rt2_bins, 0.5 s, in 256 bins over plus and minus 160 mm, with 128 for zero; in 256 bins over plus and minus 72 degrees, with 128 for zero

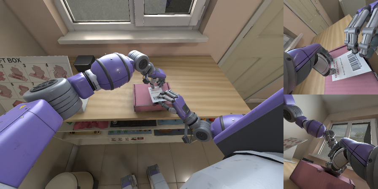R 339 -193 973, 79 49 -37, 38 8 92, 20, tips 17 29 124, 21 64 125, 3 63 125, -12 64 122. L 446 -220 946, 5 -1 -100, -8 100 -1, 25, tips 14 -27 125, 21 -68 126, 4 -67 125, -12 -67 122. Base. Head -18 54. Camera 110 -22 1389, 56 -18 -81, -31 -95 0

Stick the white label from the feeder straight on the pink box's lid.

0 126 129 128 128 128 128 205 127 128 129 128 128 128 128 128 128 128 128 128 128 128 128 128 128 128 184 129 128 128 127 130 128 128 128 128 128 128 128 128 128 128 128 128
